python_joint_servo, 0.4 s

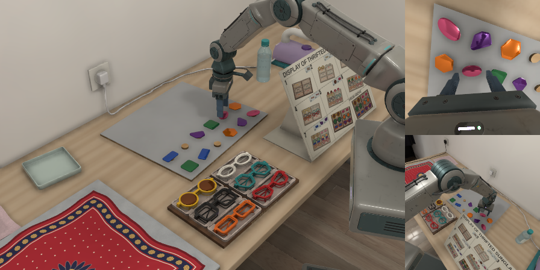R joints 30 65 -4 71 6 44 -35, 593 -336 826, 0 1 -100, 1 100 1, 64. Torso joints 601. Base. Camera 284 1004 1719, 22 -78 -59, -97 -26 -2
arm.servo_j([0.525, 1.142, -0.071, 1.233, 0.104, 0.775, -0.618])
arm.gripper.move(0.064)
torso.move(0.601)
base.move(0.000, 0.000, 0.000)

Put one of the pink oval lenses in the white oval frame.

arm.servo_j([0.529, 1.151, -0.070, 1.231, 0.104, 0.767, -0.623])
